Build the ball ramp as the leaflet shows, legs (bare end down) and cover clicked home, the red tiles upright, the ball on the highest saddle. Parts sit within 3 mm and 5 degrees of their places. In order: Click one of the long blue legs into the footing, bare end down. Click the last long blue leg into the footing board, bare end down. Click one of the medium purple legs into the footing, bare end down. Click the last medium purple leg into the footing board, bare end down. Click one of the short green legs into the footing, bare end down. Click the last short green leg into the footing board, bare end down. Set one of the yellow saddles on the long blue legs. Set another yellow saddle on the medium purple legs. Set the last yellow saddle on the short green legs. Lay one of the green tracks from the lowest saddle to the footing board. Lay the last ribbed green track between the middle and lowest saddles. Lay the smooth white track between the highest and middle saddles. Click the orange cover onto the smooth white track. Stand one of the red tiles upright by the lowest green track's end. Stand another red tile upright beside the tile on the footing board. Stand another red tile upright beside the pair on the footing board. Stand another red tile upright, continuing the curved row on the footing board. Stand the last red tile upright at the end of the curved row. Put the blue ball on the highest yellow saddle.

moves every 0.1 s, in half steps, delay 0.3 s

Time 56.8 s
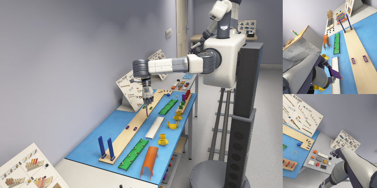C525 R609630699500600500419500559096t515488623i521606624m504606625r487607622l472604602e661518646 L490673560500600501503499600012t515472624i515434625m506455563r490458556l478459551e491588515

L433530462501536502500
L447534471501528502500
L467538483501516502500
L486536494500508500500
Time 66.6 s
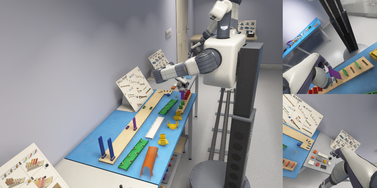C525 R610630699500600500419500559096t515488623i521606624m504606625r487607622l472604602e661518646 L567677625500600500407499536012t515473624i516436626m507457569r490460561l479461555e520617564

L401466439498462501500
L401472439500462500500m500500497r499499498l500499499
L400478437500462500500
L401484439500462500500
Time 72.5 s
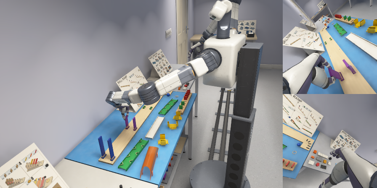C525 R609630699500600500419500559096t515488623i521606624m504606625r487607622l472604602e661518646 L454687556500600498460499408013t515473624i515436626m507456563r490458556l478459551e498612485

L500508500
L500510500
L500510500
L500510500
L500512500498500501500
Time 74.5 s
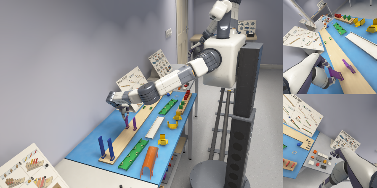C525 R609630699500600500419500559096t515488623i521606624m504606625r487607622l472604602e661518646 L454688556500600498460498408013t515474625i515436625m507456563r490458556l478459551e498613485

L501472502i500491500m500501506l500501504
L513468507500504500500t500503500i500494500m500500507r500501506l500501503
L527474512500512500500t500499500m500500506r500501504l501501505
L550484520500522500500m500500506l501501504
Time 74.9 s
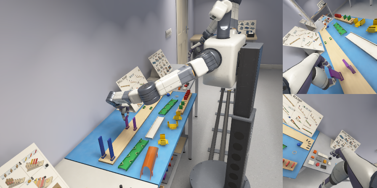C525 R609630699500600500419500559096t515488623i521606624m504606625r487607622l472604602e661518646 L454687556500600498460498408020t515479625i515431625m507456563r490458557l478459552e498612485

L570488530500530500500t500496500i500501500r500500505l501501504
L586492540499536498500t500498500r500500502
L591494542499540498500r500500502
L596498543502542499500i500501500r500500501
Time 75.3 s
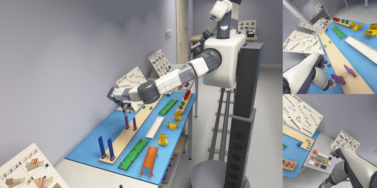C525 R609630699500600500419500559096t515488623i521606624m504606625r487607622l472604602e661518646 L459681558499600498453498412026t515481625i515425625m507456571r490460562l479461557e498610483

L594500544502540499500
L596502543499540498500
L593502542499540498500e493502536
L593502542502540499500
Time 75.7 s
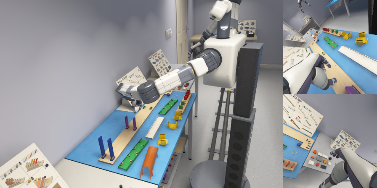C525 R609630699500600500419500559096t515488623i521606624m504606625r487607622l472604602e661518646 L477680567499600498431498427023t515479625i515426625m507456574r490460565l479461559e497610485

L593504542502540499500
L596506543499540498500
L594506544499540498500
L592506544500540500500
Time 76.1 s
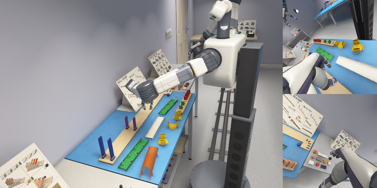C525 R609630699500600500419500559096t515488623i521606624m504606625r487607622l472604602e661518646 L496680575499600499414499449023t515479625i515427625m507456574r490460566l479461559e496611492

L594508544500542500500
L593510542502540499500
L595512541501540497500
L595514541499540498500
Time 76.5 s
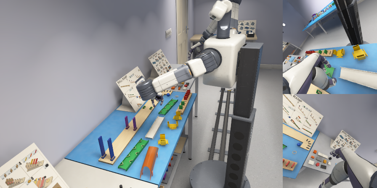C525 R609630699500600500419500559096t515488623i521606624m504606625r487607622l472604602e661518646 L515682584499600499403499475023t515479625i515427625m507456574r490460566l479461559e495615504

L596516543500540500500
L594520544500540500500
L591524542500540500500
L585530538499536498500
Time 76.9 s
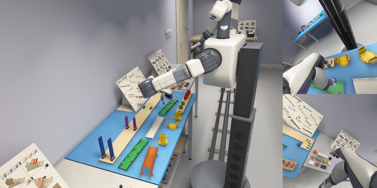C525 R609630699500600500419500559096t515488623i521606624m504606625r487607622l472604602e661518646 L534684592500600500400500503023t515479625i515427625m507456574r490460566l479461559e498619519

L574536533500532500500
L551542522502522499500
L529546512502512499500
L509544503
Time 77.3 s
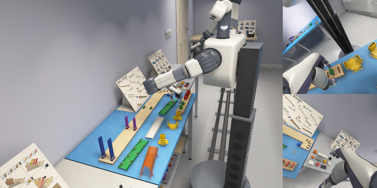C525 R609630699500600500419500559096t515488623i521606624m504606625r487607622l472604602e661518646 L552689601500600500405500530023t515479625i515427625m507456574r490460566l479461559e505623538

L503536501500502500500
L498520501
L500508500
hold
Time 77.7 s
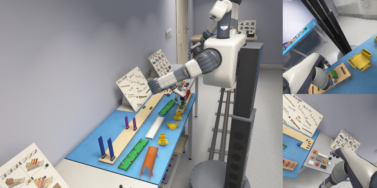C525 R609630699500600500419500559096t515488623i521606624m504606625r487607622l472604602e661518646 L560698604500600500409500541023t515479625i515427625m507456574r490460566l479461559e512628545

hold
L500500500
hold
hold
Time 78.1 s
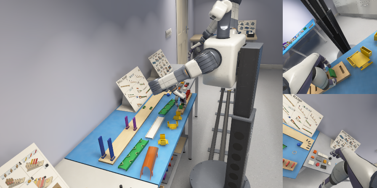C525 R609630699500600500419500559096t515488623i521606624m504606625r487607622l472604602e661518646 L560700604500600500409500541023t515479625i515427625m507456574r490460566l479461559e512629545

Lt500494500i500505500
L500502500
Li500505500
Lt500495500i500505500
Lt500495500i500505500
Lt500499500i500501500
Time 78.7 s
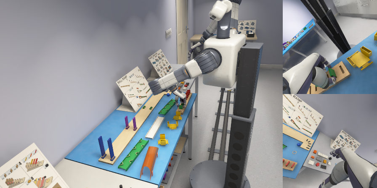C525 R609630699500600500419500559096t515488623i521606624m504606625r487607622l472604602e661518646 L560701604500600500409500541016t515474625i515431625m507456574r490460566l479461559e512629545

Lt500494498i500506498
L500498500t501489497i502510497m500500497r500500497l500500498
L500486500t501486496i502513496l501500497
L498472501500498500500m500500497r500500497
L490468503500494500500i501513497m500500497r500500497l501499497
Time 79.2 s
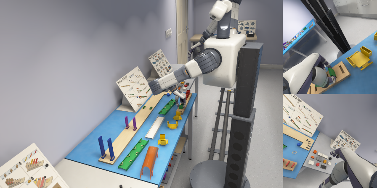C525 R609630699500600500419500559096t515488623i521606624m504606625r487607622l472604602e661518646 L560701604500600500409500541013t515473625i515433626m507456574r490460566l479461559e513629545

L477470507500486500500m500500497r500500497
L452476515500472500500m500500497r500500497l500500498
L431480522500458500500m500500497r500499497l500500498
L414486525500448500500
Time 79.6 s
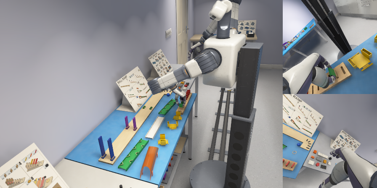C525 R609630699500600500419500559096t515488623i521606624m504606625r487607622l472604602e661518646 L559696604500600500408500539012t515472624i515434625m507456570r490460562l479461556e511627545

L406488528500442500500i502513496m500500497r500499498l500499498
L404492528500440500500
L405494530500440500500
L403496531500442500500m499499498r499499499l500499499
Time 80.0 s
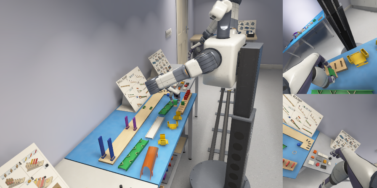C525 R609630699500600500419500559096t515488623i521606624m504606625r487607622l472604602e661518646 L547692608500600500401500514012t515472624i515434626m507456566r490459558l479461553e506625539

L403496531501442502500
L403498531501440502500
L405498530503440501500r500499499l500499499
L402502529500440500500
